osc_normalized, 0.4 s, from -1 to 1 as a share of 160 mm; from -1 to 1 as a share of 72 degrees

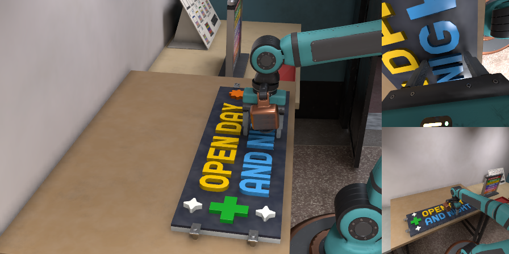R 356 -21 32, 0 0 -100, -100 9 0, 79. Base. Camera 419 1253 718, 9 -88 -47, -99 -10 0

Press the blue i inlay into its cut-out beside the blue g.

[0.004, 0.006, 0.041, 0.000, 0.000, 0.000, -0.41, 0.000, 0.000, 0.000]
